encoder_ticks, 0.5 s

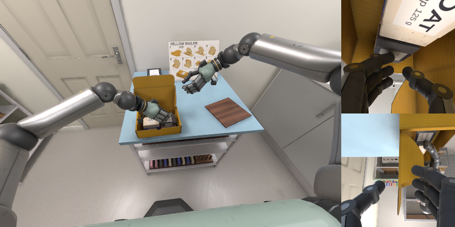R joints 109 47 -108 82 -42 51 -33, 633 -139 216, 3 79 -61, -100 -2 -7, 43, tips 0 -30 145, 23 29 147, 0 30 146, -23 34 146. L joints 71 39 -71 107 -54 -6 -11, 561 -26 83, 24 -69 -69, 94 33 0, 13, tips 0 16 145, 23 -15 146, 0 -14 147, -23 -15 147. Torso joints 682. Base. Head -6 47. Camera 131 -8 549, 68 -7 -73, -10 -99 0
3291,2582,816,2977,1570,2626,1668,43,0,-30,145,23,29,147,0,30,146,-23,34,146,2853,2487,1239,3269,1436,1976,1918,13,0,16,145,23,-15,146,0,-14,147,-23,-15,147,682,0,0,2048,1982,2582

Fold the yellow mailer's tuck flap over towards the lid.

3411,2546,782,2996,1476,2579,1644,44,0,-31,145,23,30,147,0,30,146,-23,30,147,2838,2485,1229,3264,1445,1967,1905,13,0,16,145,23,-37,152,0,-14,147,-23,-15,147,681,0,0,2048,1982,2582
